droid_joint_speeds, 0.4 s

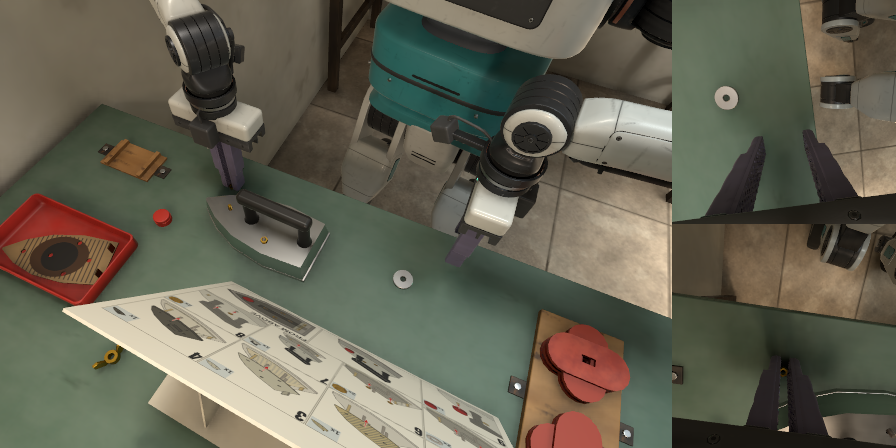R joints 95 59 -109 123 -98 75 -123, 382 -241 15, 4 1 -100, -13 99 0, 9. L joints 98 44 -104 133 -92 80 6, 310 148 54, 0 0 -100, -99 -13 0, 46. Torso joints 316. Base. Camera 666 118 580, -46 -24 -86, -52 85 4

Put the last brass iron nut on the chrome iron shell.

[0.26, -0.27, 0.15, -0.03, 0.37, 0.20, -0.16, 1.00, -0.01, 0.00, -0.01, 0.00, -0.01, -0.01, 0.00, 0.64, 0.003, 0.000, 0.000, 0.000]
